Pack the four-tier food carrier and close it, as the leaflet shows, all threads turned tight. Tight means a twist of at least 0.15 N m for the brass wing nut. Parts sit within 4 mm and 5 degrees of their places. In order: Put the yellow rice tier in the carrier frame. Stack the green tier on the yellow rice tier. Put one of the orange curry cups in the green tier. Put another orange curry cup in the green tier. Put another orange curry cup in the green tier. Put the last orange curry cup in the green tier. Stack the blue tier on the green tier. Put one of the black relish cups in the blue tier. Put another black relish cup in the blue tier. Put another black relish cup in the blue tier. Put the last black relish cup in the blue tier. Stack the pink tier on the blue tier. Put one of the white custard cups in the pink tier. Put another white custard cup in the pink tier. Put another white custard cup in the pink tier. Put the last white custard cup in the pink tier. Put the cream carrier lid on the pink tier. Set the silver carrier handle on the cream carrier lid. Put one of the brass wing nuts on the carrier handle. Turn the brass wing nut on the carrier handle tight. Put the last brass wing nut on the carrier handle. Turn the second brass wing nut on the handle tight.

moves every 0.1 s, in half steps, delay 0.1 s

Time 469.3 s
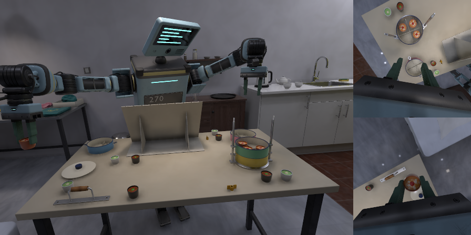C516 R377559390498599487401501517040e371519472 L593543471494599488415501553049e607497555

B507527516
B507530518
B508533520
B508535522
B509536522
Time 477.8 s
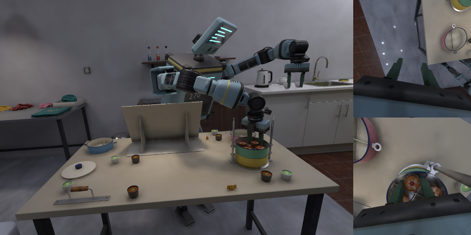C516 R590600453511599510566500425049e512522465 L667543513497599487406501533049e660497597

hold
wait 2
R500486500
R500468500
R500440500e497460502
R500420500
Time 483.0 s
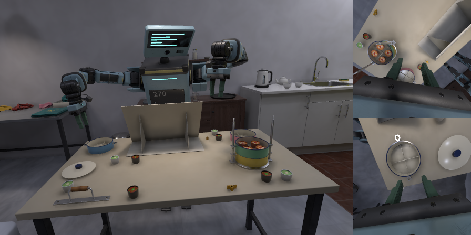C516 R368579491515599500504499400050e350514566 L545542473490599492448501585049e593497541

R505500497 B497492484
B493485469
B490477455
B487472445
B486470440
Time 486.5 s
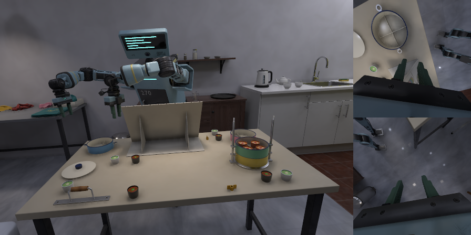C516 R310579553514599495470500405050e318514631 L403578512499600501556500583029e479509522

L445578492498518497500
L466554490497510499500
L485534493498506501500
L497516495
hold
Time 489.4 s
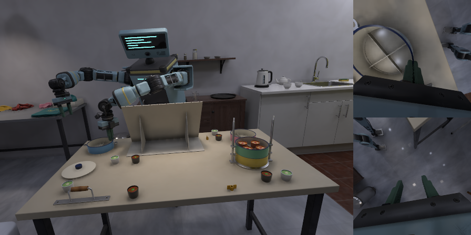C516 R310579553514599495470500405050e318514631 L394609510500600500564500577002e466530526

L500464500
L499432498
L502406499e511442495
L503386498e515430497
L507380495e514432500
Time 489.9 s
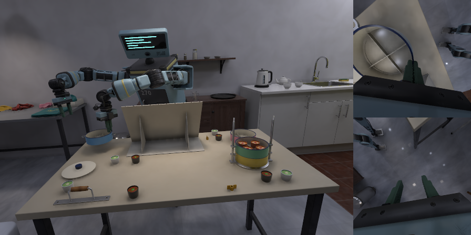C516 R310579553514599495470500405050e318514631 L394589510500600500564500577002e469518525

L509376496e518436502
L514376493e518436505
L520378491e522436507
L528382488
L539382483
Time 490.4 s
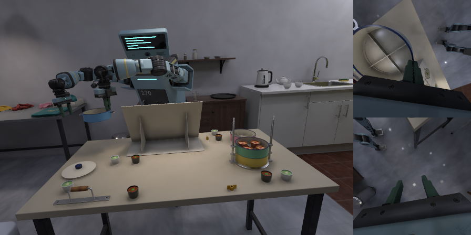C516 R310579553514599495470500405050e318514631 L399555508500600500564500577002e475501527

L550392477
L564404470e552450501
L580418464
L595442458
L605466454
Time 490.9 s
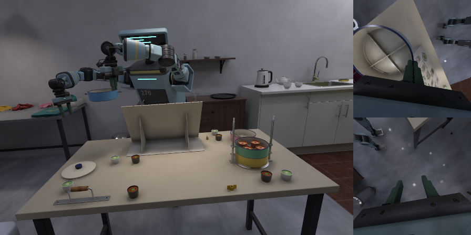C516 R310579553514599495470500405050e318514631 L419531500500600500564500577002e491490525

L609488451e596496484
L611504452e596502487
L603516455e591512490
L590522462e576516494
L564518473
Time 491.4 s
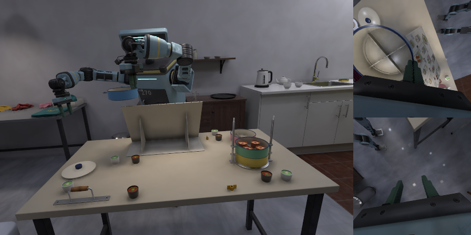C516 R310579553514599495470500405050e318514631 L448533487500600500564500577002e516492522

L537512484
L514504493
L503500498
hold
hold
B502502503
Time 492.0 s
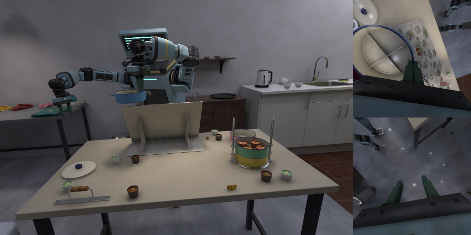C516 R310579553514599495470500405050e318514631 L453534485500600500564500577002e520494521

B509508511
L501500497498500501500 B518516522
B526523532
B531529540
B535532544
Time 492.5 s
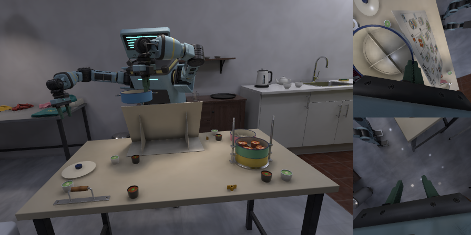C516 R320579531514599496477500403050e323514604 L468534474500600499558500582002e535494514

B535532545
B533530542
B529526537
B522520528
B513512518
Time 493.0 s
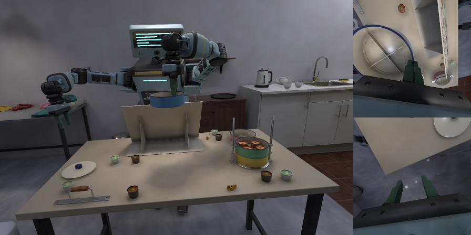C516 R347579487514599499493500400050e337514562 L502535453500600500544500590002e560494505

B506505508
B509505510
B520510522
B534518537
B544524548
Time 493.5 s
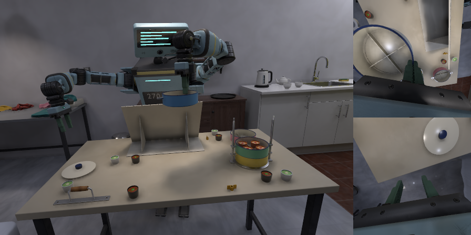C516 R357579472515599499499499400050e344514542 L514533449501600499538501592002e570493501

B549527553
B548527552
B542524546
B532518536
B519510522
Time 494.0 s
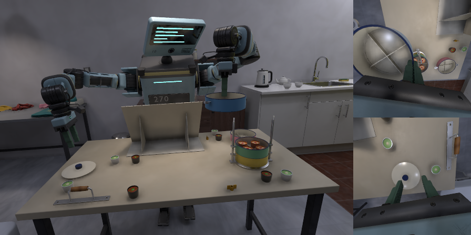C516 R395579424514599503518500402050e366514493 L553535430500600500520500598002e596494495

hold
hold
hold
hold
hold
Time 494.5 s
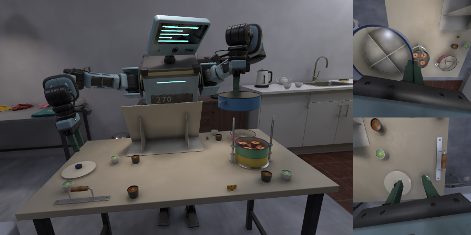C516 R399579420514599503520500402050e368514491 L557534430501600499518501598002e598493495

hold
hold
hold
hold
hold
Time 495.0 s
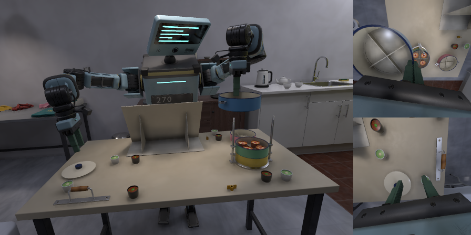C516 R399579419514599503520500402050e368514490 L557534430500600500518500598002e598494495

L505502504500492500500
L508504511500480500500
L514508517498460501500
L520512522498444501500
L524516524500430500500e527498525
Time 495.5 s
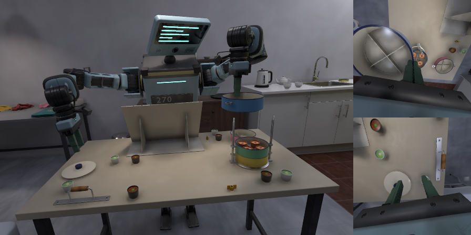C516 R399579419514599503520500402050e368514490 L560536432500600499495501600002e602494498

L525516526500420500500e525494526
L523514526501418502500e525496526
L520512525501418502500e523496526
L522516524500416500500e522498524
L520514522500416500500e522500524
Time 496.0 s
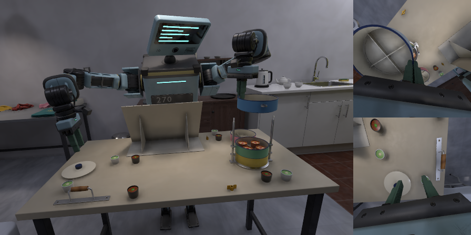C516 R399579419514599503520500402050e368515490 L566541439500600500428500569002e609493505

L520512522500416500500e519496523
L520514522500416500500
L520512522500416500500e524514520
L522514524500418500500
L523514526500418500500
